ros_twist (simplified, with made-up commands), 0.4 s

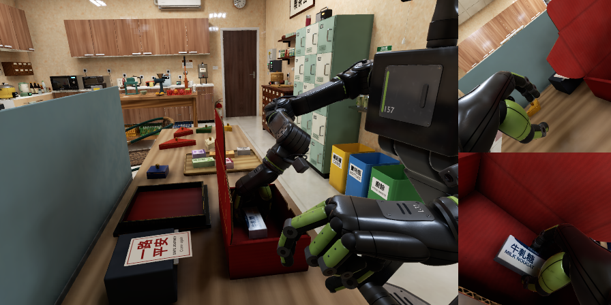R 527 18 822, 1 0 -100, 100 -10 1, 40, tips 15 17 124, 23 72 125, 6 72 125, -10 43 56, -22 42 51. L 552 347 959, 46 -26 -85, -75 39 -53, 46, tips 15 -16 124, 24 -77 125, 7 -78 125, -10 -40 66, -21 -39 60. Base. Camera 698 572 1187, -20 -93 -31, -98 22 -3

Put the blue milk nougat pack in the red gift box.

right_twist: {linear: {x: -0.001, y: 0.001, z: -0.001}, angular: {x: 0.00, y: 0.01, z: 0.00}}
right_gripper: {position: 0.041}
right_thumb: {thumb_x: -0.004, thumb_y: -0.025, thumb_z: 0.003}
right_index: {index_x: 0.001, index_y: 0.012, index_z: 0.001}
right_middle: {middle_x: 0.000, middle_y: 0.012, middle_z: 0.002}
right_ring: {ring_x: 0.000, ring_y: 0.000, ring_z: 0.000}
right_little: {little_x: 0.000, little_y: 0.000, little_z: 0.000}
left_twist: {linear: {x: 0.000, y: 0.000, z: 0.000}, angular: {x: 0.00, y: 0.00, z: 0.00}}
left_gripper: {position: 0.046}
left_thumb: {thumb_x: 0.000, thumb_y: 0.000, thumb_z: 0.000}
left_index: {index_x: 0.000, index_y: 0.000, index_z: 0.000}
left_middle: {middle_x: 0.000, middle_y: 0.000, middle_z: 0.000}
left_ring: {ring_x: 0.000, ring_y: 0.000, ring_z: 0.000}
left_little: {little_x: 0.000, little_y: 0.000, little_z: 0.000}
cmd_vel: {linear: {x: 0.000, y: 0.000}, angular: {z: 0.000}}
